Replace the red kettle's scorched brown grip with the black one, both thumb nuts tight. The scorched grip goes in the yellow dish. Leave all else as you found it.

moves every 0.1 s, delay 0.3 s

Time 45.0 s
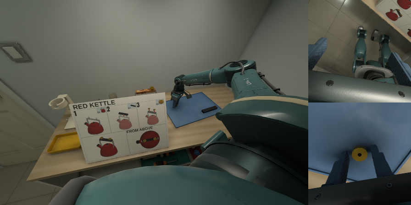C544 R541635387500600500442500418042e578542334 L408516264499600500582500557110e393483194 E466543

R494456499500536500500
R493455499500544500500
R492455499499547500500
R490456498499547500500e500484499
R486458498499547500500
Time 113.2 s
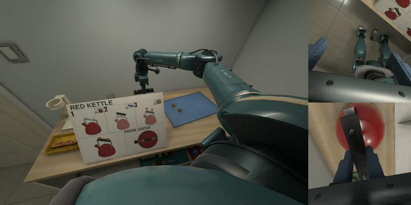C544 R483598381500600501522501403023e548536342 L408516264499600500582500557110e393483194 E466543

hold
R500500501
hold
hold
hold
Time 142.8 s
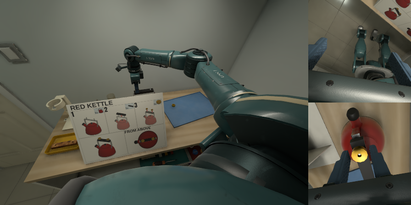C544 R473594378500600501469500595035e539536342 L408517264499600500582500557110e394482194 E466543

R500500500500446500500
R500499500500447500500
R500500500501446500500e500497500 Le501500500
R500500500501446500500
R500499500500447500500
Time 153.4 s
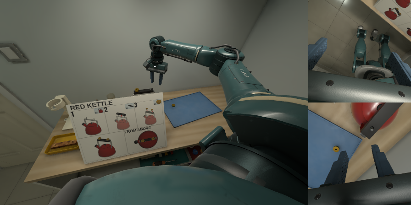C544 R509587386500600500404500529042e569535337 L408517264500600500582500557110e393483194 E466543

R536542502501459500500
R528547502501459500500
R518550502500461499500e502510498
R511550501500463499500
R507539501501471500500
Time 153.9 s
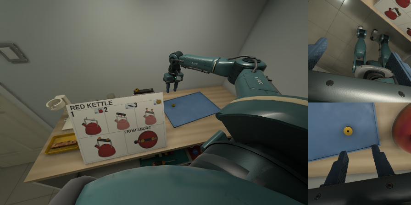C544 R532608388500600500412500452042e582542332 L408517264500600500582500557110e393483194 E466543

R505526500501481500500
R502512500500491500500
hold
hold
hold
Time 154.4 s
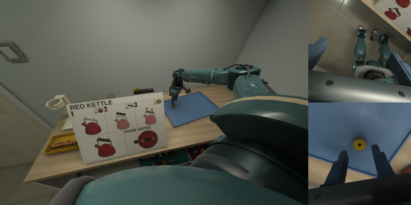C544 R537629388500600500449501414042e580546332 L408516264499600500582500557110e393483194 E466543

R500507500500500501496
R500514500500500501493
R499514500
R499510501
R500507500
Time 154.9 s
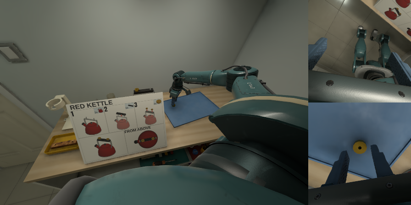C544 R537632388499600500449500414035e579548332 L408516264499600500582500557110e393483194 E466543

R500505500
R500504500501500500500
hold
hold
hold
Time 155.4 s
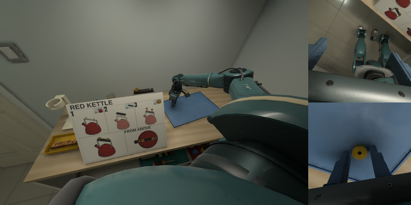C544 R537636388499600501449500414035e578549333 L408516264499600500582500557110e393483194 E466543

R500500500500500500483
hold
hold
hold
hold
hold
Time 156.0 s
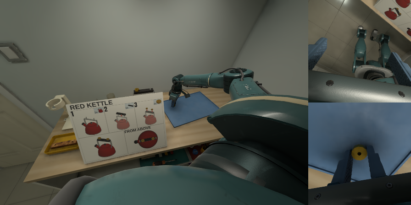C544 R537636388499600501449501414026e578549332 L408516264499600500582500557110e393483194 E466543

R500500500500500500490
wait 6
R500501500
hold
hold
R500496500
R500489500500499500500
R499476501500492500500
R498466500500484500500
R496461499500471500500
R494458499500459500500
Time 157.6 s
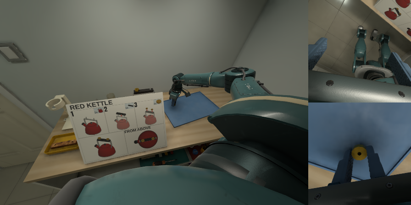C544 R537630388499600501454501411025e580547332 L408516264499600500582500557110e393483194 E466543

R493456500500454499500
R493456499500453499500e500486501
R488459499500452500500e498485502
R482462498500453500500
R476465497500453499500
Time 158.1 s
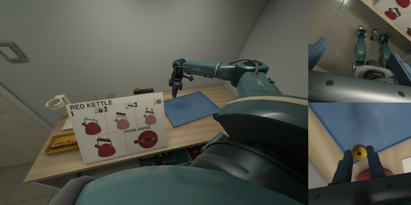C544 R534608388499600500526501404025e583541331 L408517264499600500582501557110e393483194 E466543

R471467497500452499500
R469470497500452500500
R468471497500452500500
R465479496500452500500
R462488495500453500500
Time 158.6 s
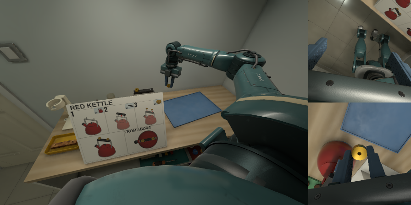C544 R520588386499600500593500462025e575535335 L408517264499600500582500557110e393483194 E466543

R460497495500454500500
R461502495501457500500
R470503495501467500500e479497504
R481502497500479500500
R490501499500489500500
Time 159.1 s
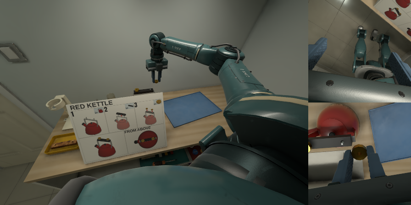C544 R499582384500600499587500548025e559533340 L408517264499600500582501557110e393483194 E466543

hold
hold
hold
R501503499
R501507499
R501512499
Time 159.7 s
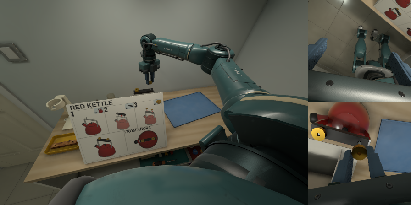C544 R494583383500600499576500565025e555532341 L408517264499600500582500557110e393483194 E466543

R501514498
R501512499
R500507500
R500503500
hold
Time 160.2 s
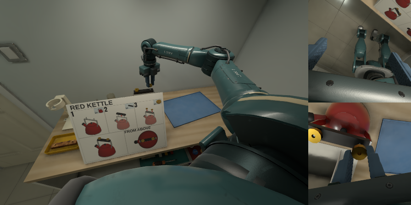C544 R494589382500600499576500565025e556535341 L408517264499600500582500557110e393483194 E466543

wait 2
R500502500
R500504500
R500505500
R500504500
R500504500
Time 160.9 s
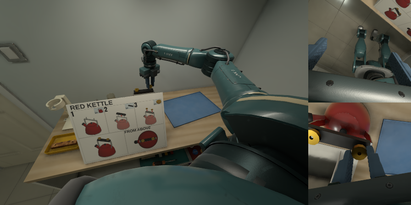C544 R494590382501600499576500565025e556536341 L408517264499600500582500557110e393483194 E466543

R500504500
R500504500
hold
R500504501
hold
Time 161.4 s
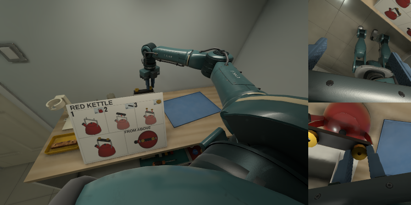C544 R494592382501600499576500565025e556536341 L408517264499600500582500557110e393483194 E466543

hold
hold
R500501501
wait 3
R500500500
hold
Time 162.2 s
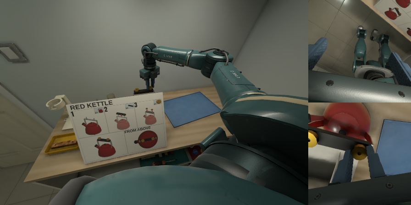C544 R494592382501600499576500565025e556536341 L408517264499600500582500557110e393483194 E466543

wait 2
R500502500500525501504
R499504500500550501500
R500504500499559500500
R500505500499559501500
R500505501499559501500
R501505501499559500500
